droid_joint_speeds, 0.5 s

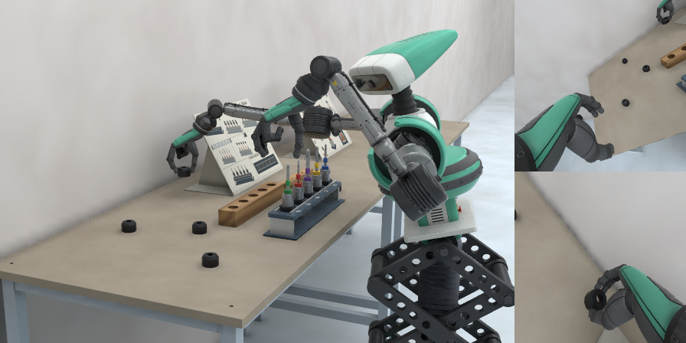R joints 99 18 -65 38 62 -63 10, 785 -192 905, 0 -1 -100, 99 14 0, 35, tips 15 20 124, 24 70 125, 6 71 126, -10 43 56, -22 42 50. L joints 140 101 -75 116 100 -102 13, 362 426 1113, 0 -1 -100, -100 9 0, 60, tips 15 -9 124, 24 -84 125, 7 -84 125, -10 -41 66, -22 -39 60. Torso joints 159. Base. Camera 87 2038 1473, 19 -95 -24, -98 -20 0

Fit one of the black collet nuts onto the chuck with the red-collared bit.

[-0.14, 0.47, 0.10, 1.00, 0.33, -0.23, -0.26, 0.79, 0.000, 0.000, 0.000, 0.000, 0.000, 0.000, 0.000, 0.000, 0.000, 0.000, 0.000, 0.000, 0.000, 0.000, 0.000, 0.00, 0.00, 0.00, 0.00, 0.00, 0.00, 0.00, 0.38, 0.000, 0.000, 0.000, 0.000, 0.000, 0.000, 0.000, 0.000, 0.000, 0.000, 0.000, 0.000, 0.000, 0.000, 0.000, 0.000, 0.000, 0.000, 0.000]
